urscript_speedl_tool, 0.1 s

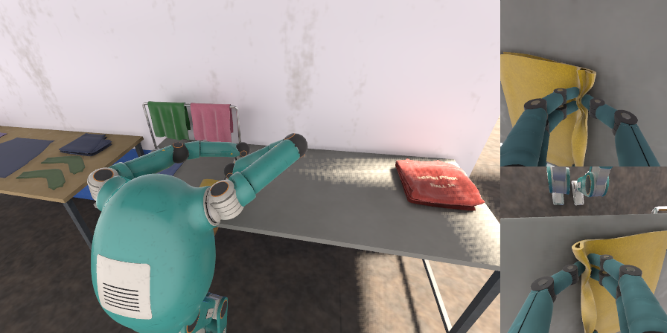R -176 853 932, -27 96 8, -93 -28 23, 0, tips 0 -5 145, 12 13 147, -12 12 147. L -134 852 1108, -27 96 6, 94 27 -22, 2, tips 0 5 144, 12 -14 146, -12 -14 146. Base. Camera 1683, -3 55 83, 100 6 0

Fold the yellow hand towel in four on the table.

speedl(in_tool([0.000, 0.000, 0.000, 0.00, 0.00, 0.00]), a=5) # right
rq_move(255) # right
set_thumb([0.000, 0.000, 0.000]) # right
set_index([0.000, 0.000, 0.000]) # right
set_middle([0.000, 0.000, 0.000]) # right
speedl(in_tool([0.000, 0.000, 0.000, 0.00, 0.00, 0.00]), a=5) # left
rq_move(255) # left
set_thumb([0.000, 0.000, 0.000]) # left
set_index([0.000, 0.000, 0.000]) # left
set_middle([0.000, 0.000, 0.000]) # left
set_base([0.000, -0.025, 0.00])
